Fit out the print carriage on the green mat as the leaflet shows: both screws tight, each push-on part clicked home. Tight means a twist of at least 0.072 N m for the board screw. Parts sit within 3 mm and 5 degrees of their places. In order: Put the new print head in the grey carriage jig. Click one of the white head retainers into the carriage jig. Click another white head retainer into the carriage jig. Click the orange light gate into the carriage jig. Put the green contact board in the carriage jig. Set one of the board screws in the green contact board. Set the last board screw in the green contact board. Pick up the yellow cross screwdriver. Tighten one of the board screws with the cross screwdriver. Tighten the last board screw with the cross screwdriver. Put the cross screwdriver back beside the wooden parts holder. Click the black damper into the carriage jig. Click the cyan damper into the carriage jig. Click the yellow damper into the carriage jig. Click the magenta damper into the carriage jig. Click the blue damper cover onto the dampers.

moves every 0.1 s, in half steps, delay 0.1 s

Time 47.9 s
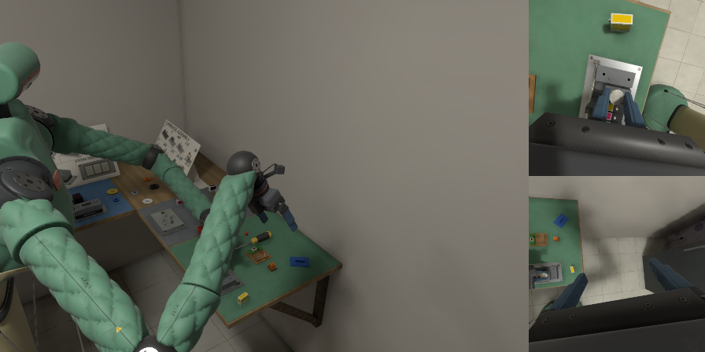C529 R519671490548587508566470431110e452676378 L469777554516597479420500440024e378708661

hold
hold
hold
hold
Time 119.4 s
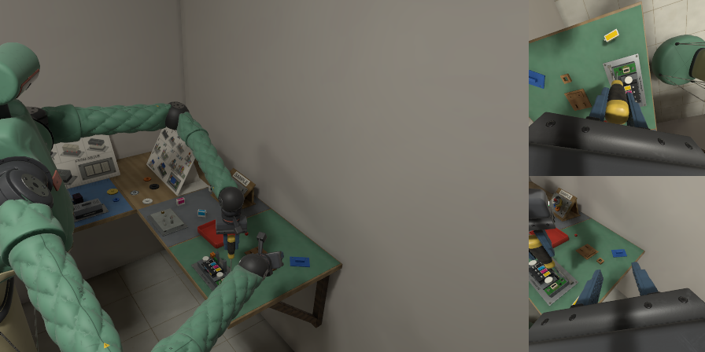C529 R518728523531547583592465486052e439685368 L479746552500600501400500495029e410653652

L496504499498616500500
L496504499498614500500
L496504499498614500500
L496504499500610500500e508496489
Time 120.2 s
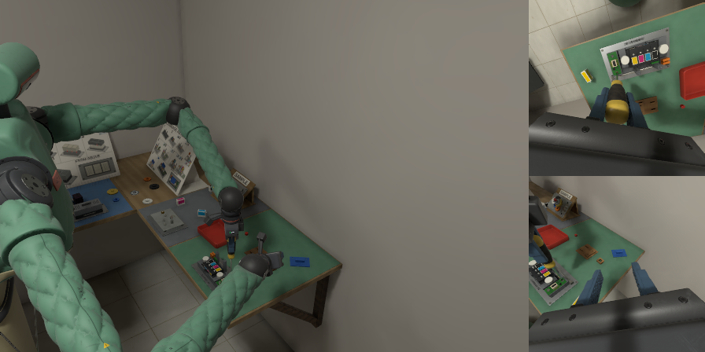C529 R518728523531547583592465486052e439685368 L479746552500600501496499600029e412648651

L494498501498552500500
L494490501498492500500
L496490501500438500500
L496490499500404500500
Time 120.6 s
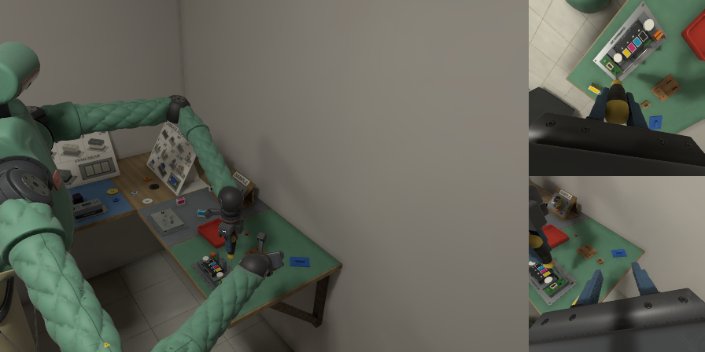C529 R518728523531547583592465486052e439685369 L479745552501600500533500594029e412646651

L496496499500386500500e503516494
L496496501498382500500
L498496502498382500500
L498496502500382500500
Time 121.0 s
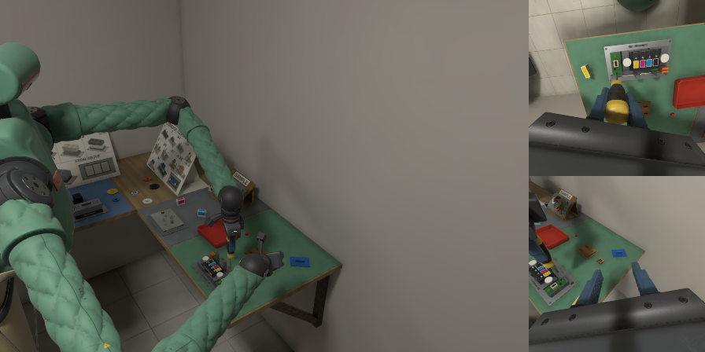C529 R518728523531547583592465486052e439685368 L479745552500600500460500592029e411648651

L498498502500384500500e503520493
L498498500500384500500
L496496499500386498500
L496496499500384500500
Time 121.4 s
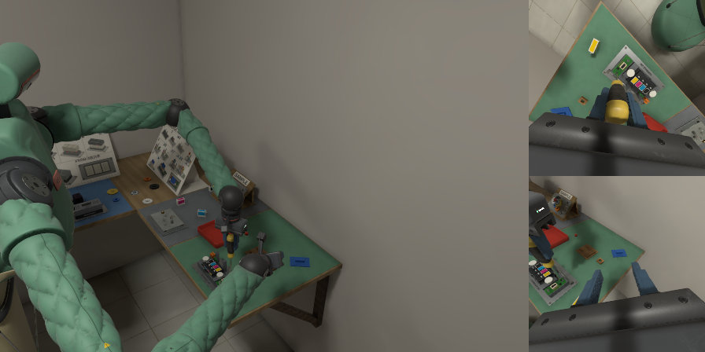C529 R518728523531547583592465486052e439685368 L479745552500600500409500541029e410651652

L496496501500382500500e503518493
L498498502500384500500
L498496502500386498500
L498498502500388498500
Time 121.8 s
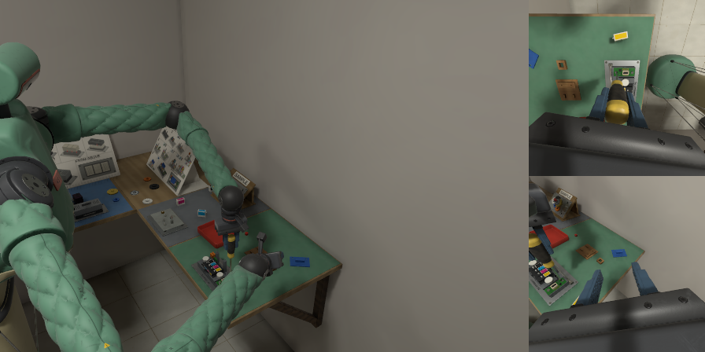C529 R518728523531547583592465486052e439685368 L479745552500600500413500451029e410653652

L496498501500416500500
L496498501500442500500
L498496502500458500500
L498496500500462500500e506508491
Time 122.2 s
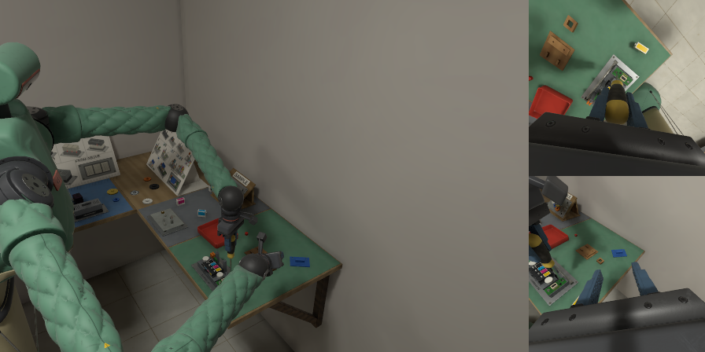C529 R518728523531547583592465486052e439685368 L479745552500600500455500411029e409657653

L498496500500462500500
L496496501500460500500
L496498501500434500500
L498498502500406500500
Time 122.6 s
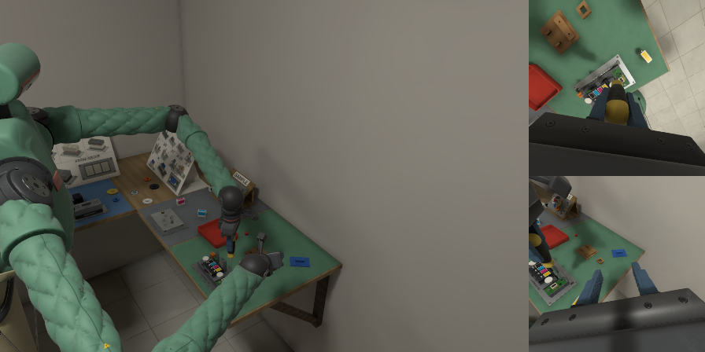C529 R518728523531547583592465486052e439685368 L479745552500600500486500401029e409658653

L498498502500390498500
L498496502500384498500e499522496
L496496501500384500500
L498496502500388500500
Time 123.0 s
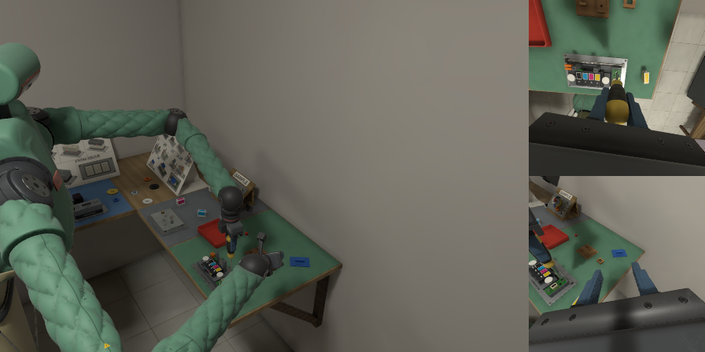C529 R518728523531547583592465486052e439685368 L479745552500600500557500418029e408662654

L498504500500412500500
L496512499500442500500
L496510499500470500500
hold
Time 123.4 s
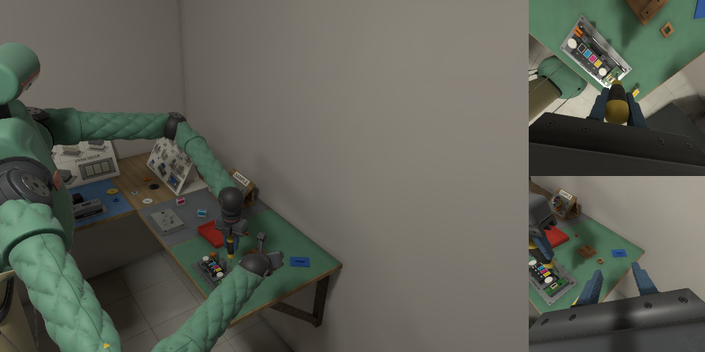C529 R518728523531547583592465486052e439685368 L479746552500600501595500468029e407666653

hold
hold
L498506502498546500500e508494491
L496506501498592500500
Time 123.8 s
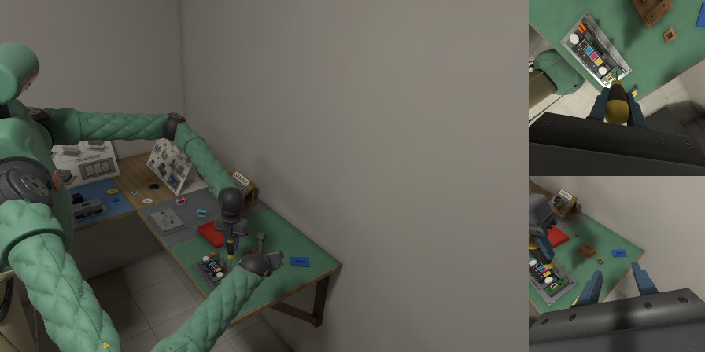C529 R518728523531547583592465486052e439685368 L479746552500600501596500473029e407667653

L496506501498614500500
L496506499500616498500
L496506499500618500500
L496506499498618500500e510488490
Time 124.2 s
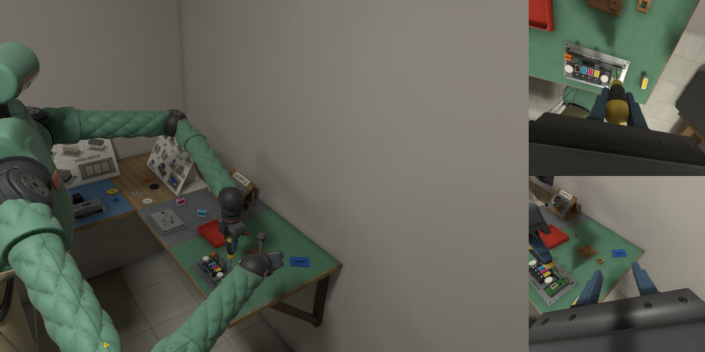C529 R518728523531547583592465486052e439685369 L479746552500600500564500423029e408662653

L496506501498616500500
L496506501498612500500
L496506499498584500500
L496506499498558500500
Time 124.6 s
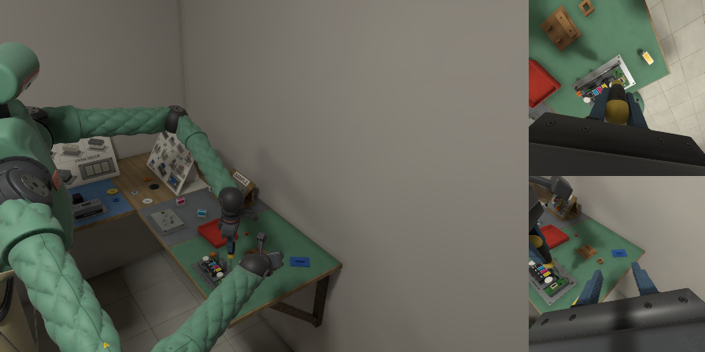C529 R518728523531547583592465486052e439685369 L479746552500600501478501402029e409658652

L496506499498544498500
L496506499498542500500e505500493
L496506499498540500500
L496506499498540500500
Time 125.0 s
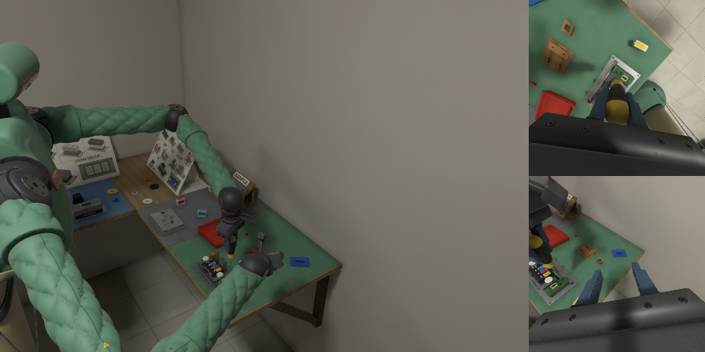C529 R518728523531547583592465486052e439685368 L479746552500600501445501416029e410656652

L496506499498540500500
L496506499498538500500
L496506499498540500500
L496506499498540500500
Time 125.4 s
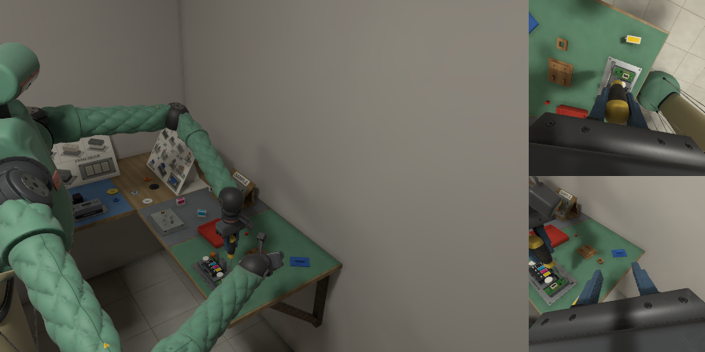C529 R518728523531547583592465486052e439685368 L479746552500600501425500433029e410655652

L496506499498540500500
L496506499498544500500
L496506499498570500500
L496506499498598500500e508496489
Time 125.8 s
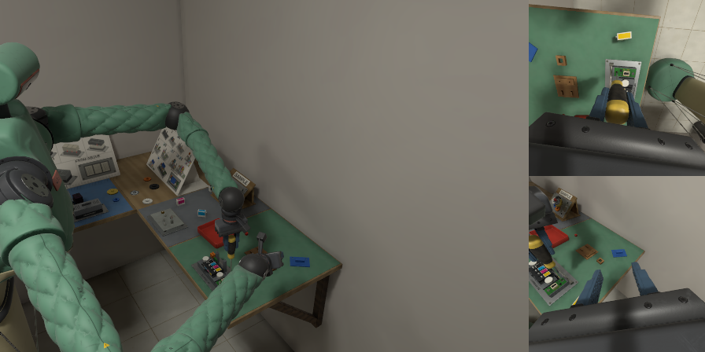C529 R518728523531547583592465486052e439685368 L479746552500600501410500457029e410654652

L496506499498612500500
L496506499498616500500
L496506499498618500500
L496506499498618500500e508496489
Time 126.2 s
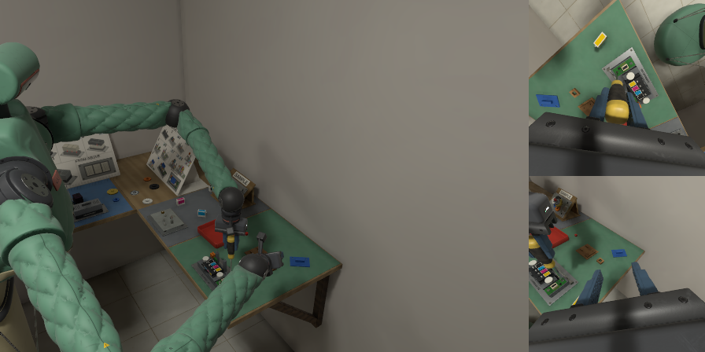C529 R518728523531547583592465486052e439685368 L479746552500600501404500529028e411651651

L496506499498616500500
L494506499498616500500
L496506499498616500500
L496506499498616502500
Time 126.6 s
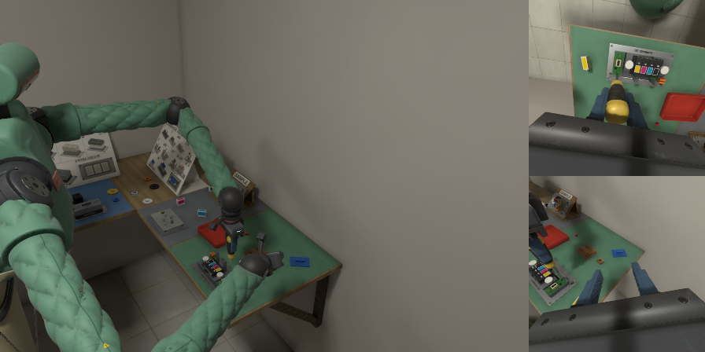C529 R518728523531547583592465486052e439685368 L479746552500600501456499590028e412648651

L496506499500618502500e509502487
L494506499498608500500
L494498501498554500500
L494492501498494500500
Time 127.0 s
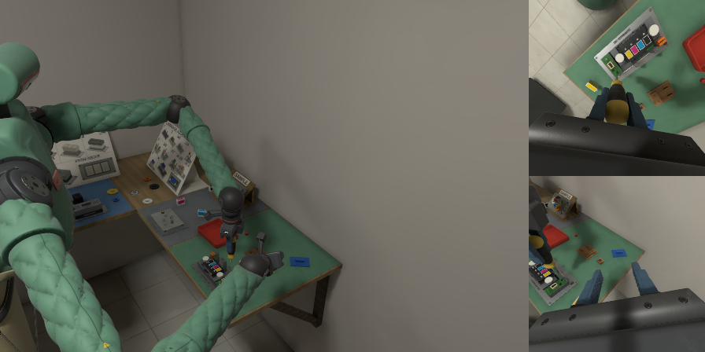C529 R518728523531547583592465486052e439685368 L479746552500600501533499595028e412646650

L496490499498438500500e506508491
L496492499498404500500e506510491
L496494501498386500500e503516494
L495496503500382500500
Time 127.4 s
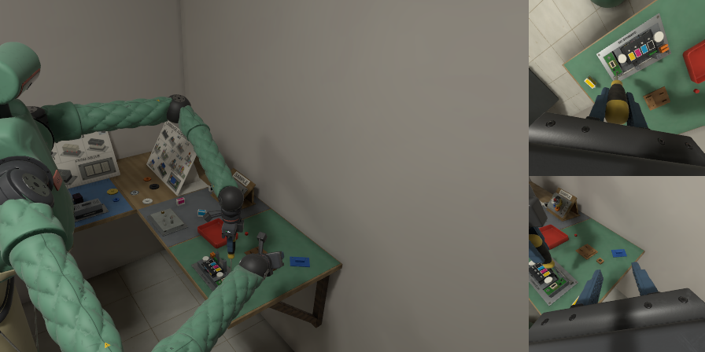C529 R518728523531547583592465486052e439685368 L479745552500600500501500600029e412645650

L498496502500384500500
L498498500500384500500
L498498502498382500500e503522493
L498496502500382500500
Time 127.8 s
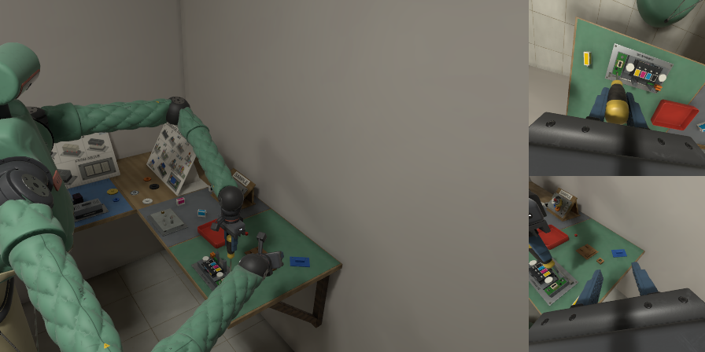C529 R518728523531547583592465486052e439685368 L479745552500600500434500575029e411648651

L496496501500382500500
L496498499500384500500
L496496499500384498500e503520493
L498496502500386498500
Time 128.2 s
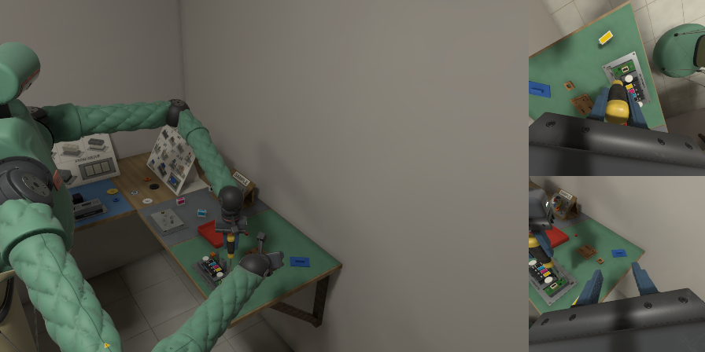C529 R518728523531547583592465486052e439685368 L479745552500600500401500490029e410651652

L498496502500382500500
L498498502500390500500e504524491
L496498499500414500500
L496498499500444500500
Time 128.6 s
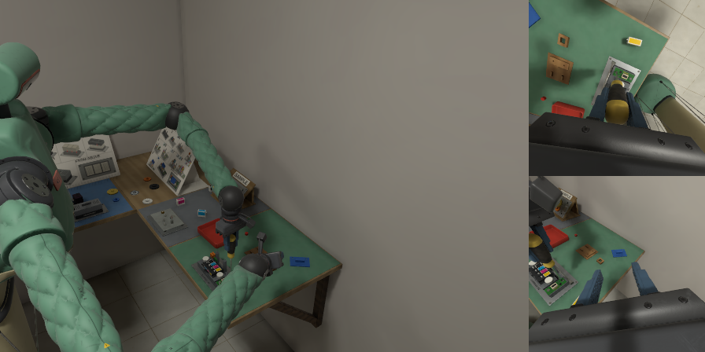C529 R518728523531547583592465486052e439685368 L479745552500600500439500420029e410654652

L496498501500460500500
L498496502500462498500
L498496502500462498500e503508494
L498496502500458500500
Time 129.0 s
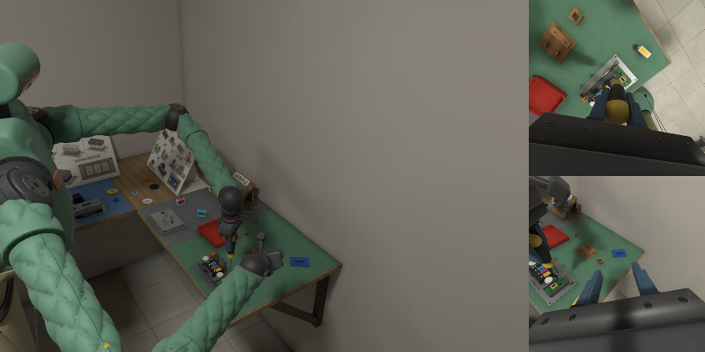C529 R518728523531547583592465486052e439685368 L479745552500600500471500404029e409656653

L498496502500434500500
L496496501500404500500
L496496501498388500500e501520494
L496498501498384500500
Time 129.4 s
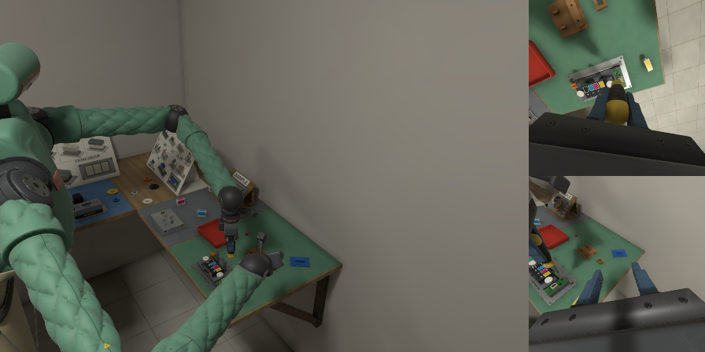C529 R518728523531547583592465486052e439685368 L479745552500600500518500402029e409658653

L498496502500384500500
L498498500500386500500
L498504500500410500500
L496512501500442500500
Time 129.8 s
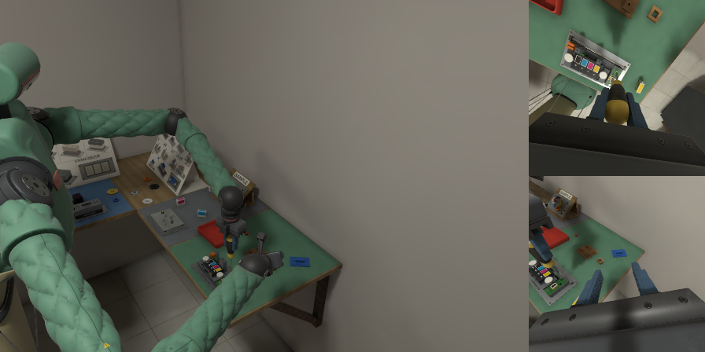C529 R518728523531547583592465486052e439685368 L479745552500600500585500447029e408662654

L498510502500470500500
hold
hold
L496506501500546500500
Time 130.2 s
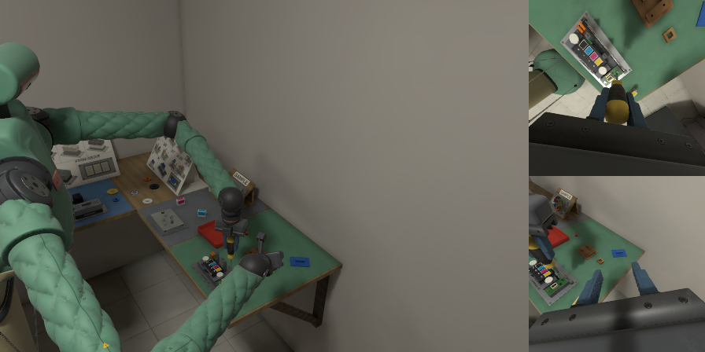C529 R518728523531547583592465486052e439685368 L479746552500600500596500473029e407664653

L496506501500592500500e510488490
L496506501500614500500
L496506501500616500500
L496506501500616498500
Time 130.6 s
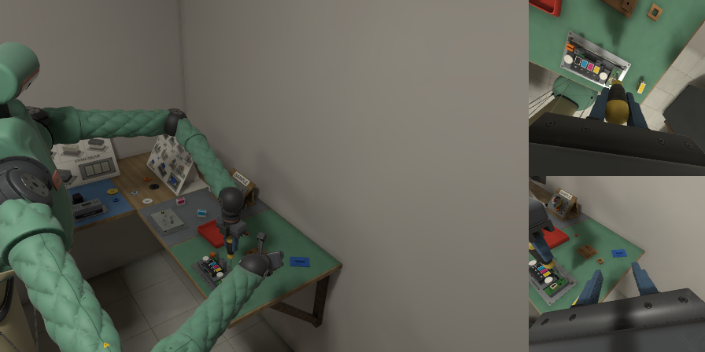C529 R518728523531547583592465486052e439685369 L479746552499600500571501429028e408661653

L496506501498616498500e510486490
L498506500498618500500
L498506500498612500500
L496506499498588498500
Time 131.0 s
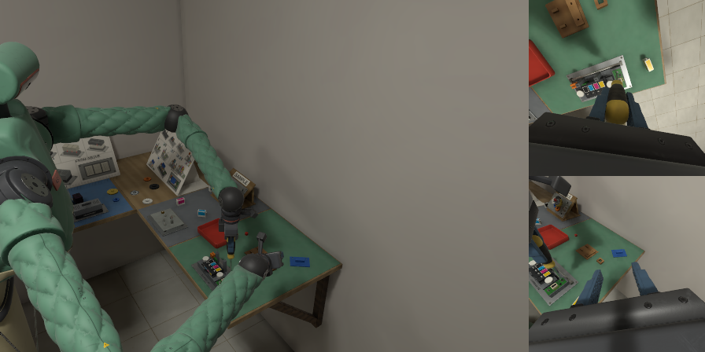C529 R518728523531547583592465486052e439685369 L479746552499600500498500400028e409657652

L496506499498560498500
L496506499498544498500
L496506499498540498500
L496506499498538500500
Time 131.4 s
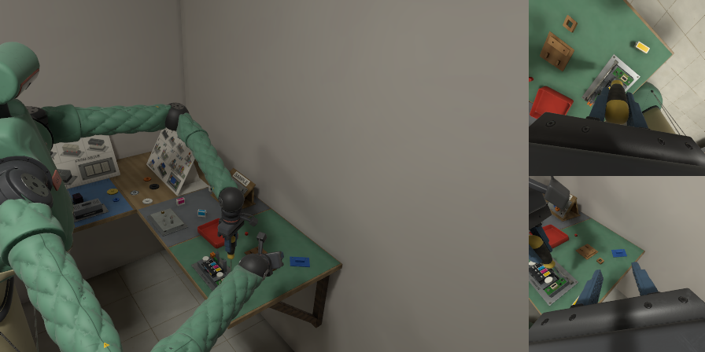C529 R518728523531547583592465486052e439685368 L479746552500600501451501413028e410655652

L498506500498540500500
L496506499498540500500
L496506499498540498500e505500493
L496506499498540498500
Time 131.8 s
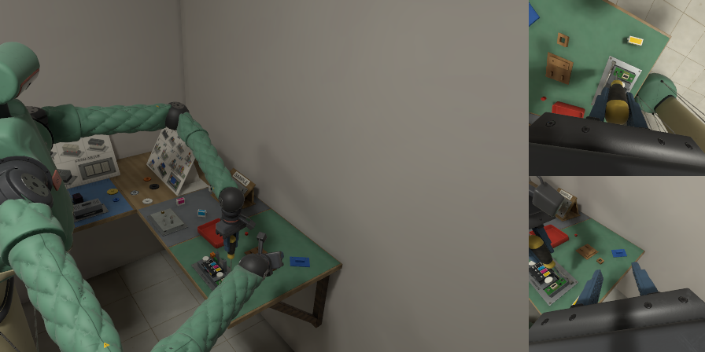C529 R518728523531547583592465486052e439685369 L479746552499600501430500429028e410654652

L496506499498540500500
L496506499498540500500
L496506499498540500500
L496506499498540500500
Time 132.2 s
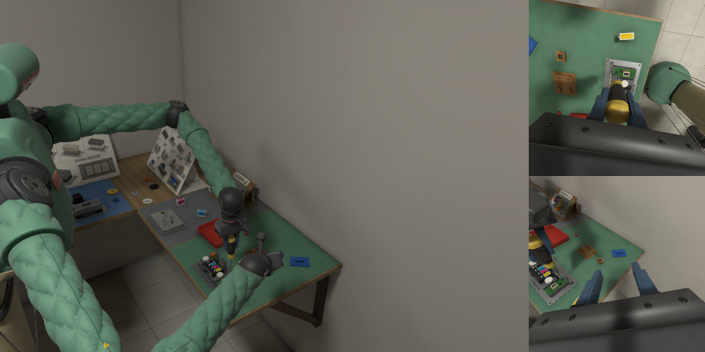C529 R518728523531547583592465486052e439685368 L479746552500600501413500451028e411652651

L496506499496538499500
L496506499496540499500
L496506499498540500500
L496506499498540500500
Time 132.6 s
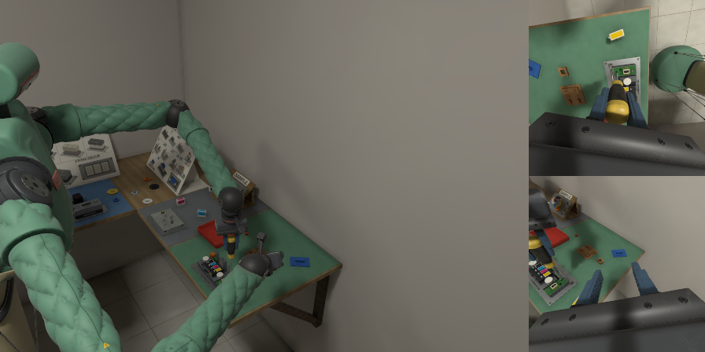C529 R518728523531547583592465486052e439685368 L479746552500600501404500472028e411651651

L496506499498544500500
L496506499498570500500
L496506499498598500500e508496489
L496506499498614502500
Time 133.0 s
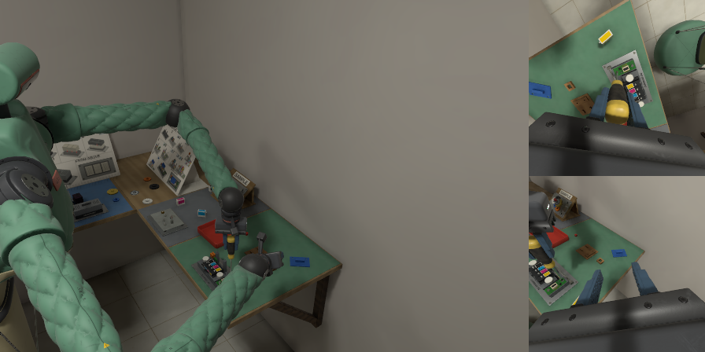C529 R518728523531547583592465486052e439685368 L479746552500600501401500510028e411650651

L496506499498614502500
L496506499498614502500
L494508499498618502500
L494508499498618500500e509502487
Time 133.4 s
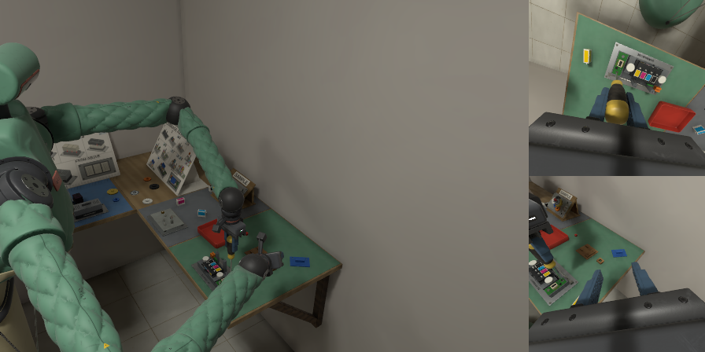C529 R518728523531547583592465486052e439685368 L479746552500600501438499578028e412647650

L494508499498616500500e509502487
L496508501498618502500e509502487
L496506501498606502500
L496500499500556502500
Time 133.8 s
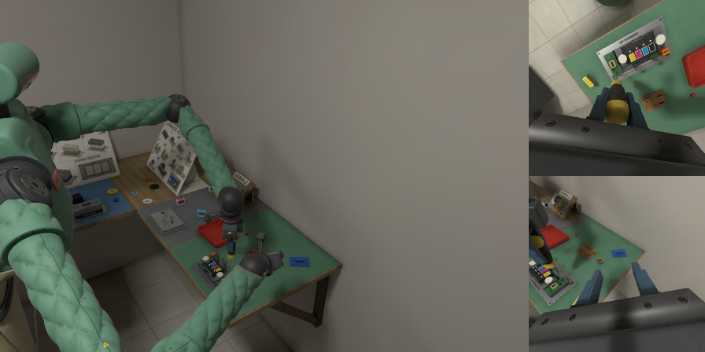C529 R518728523531547583592465486052e439685368 L479746552500600501515499599028e412645650

L494492499500494500500
L494490499500438500500
L494490501498404500500
L496494501498388500500
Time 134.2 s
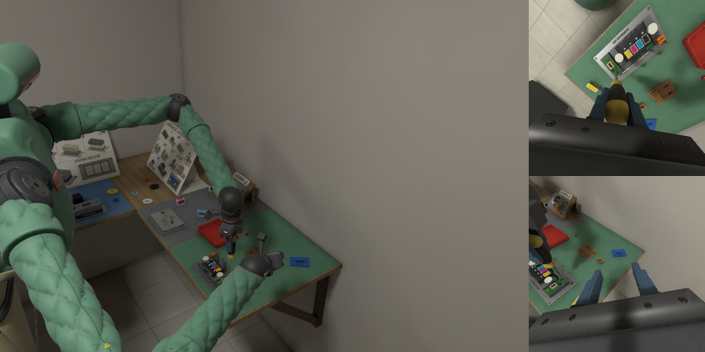C529 R518728523531547583593465486052e439685368 L479745552500600501520499598029e412644650

L496496501498384500500e503518494
L496498501500382500500
L498498502500382500500
L498498502500384500500
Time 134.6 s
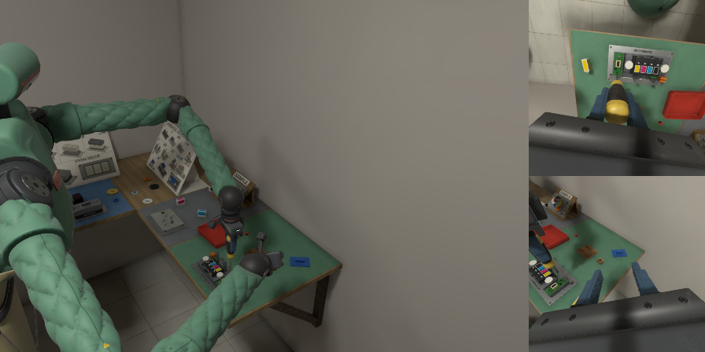C529 R518728523531547583592465486052e439685368 L479745552500600500451500587029e412646651

L498498500500382500500e503520493
L498496502500384500500
L498496502500386498500
L496498501500384498500e503522493
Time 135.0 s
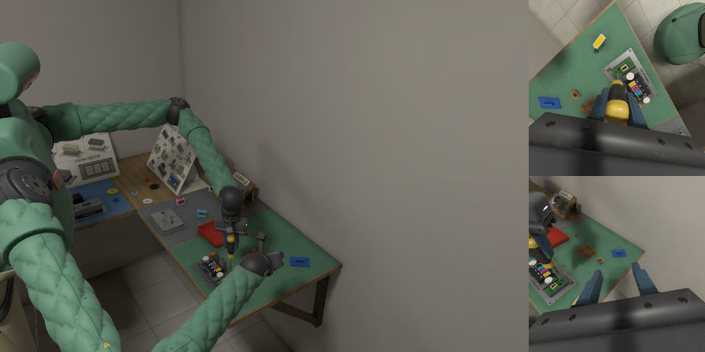C529 R518728523531547583592465486052e439685368 L479745552500600500401500511029e411649651

L496498499500384500500
L496496499498384500500
L498496502498390500500e503520493
L498496502500414500500
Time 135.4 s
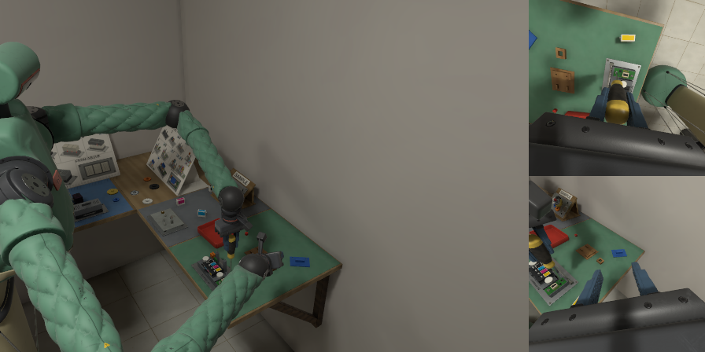C529 R518728523531547583592465486052e439685368 L479745552500600500425500434029e410652652

L498496502500442500500
L496498499500460498500
L496498501500462500500
L496496501500462500500
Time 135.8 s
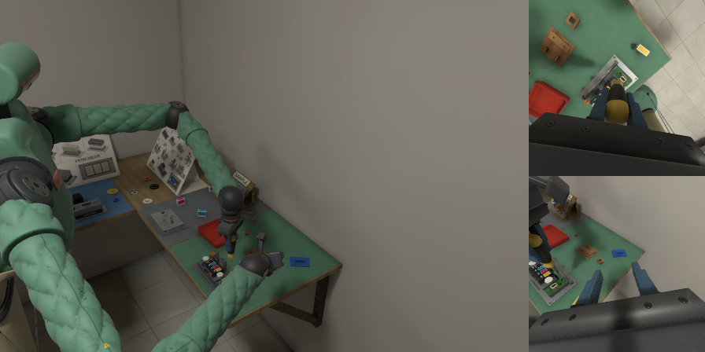C529 R518728523531547583592465486052e439685368 L479745552500600500464500407029e410653653

L498496502500458500500
L498498500500434500500
L498498500500404500500e504520491
L496498501500390500500
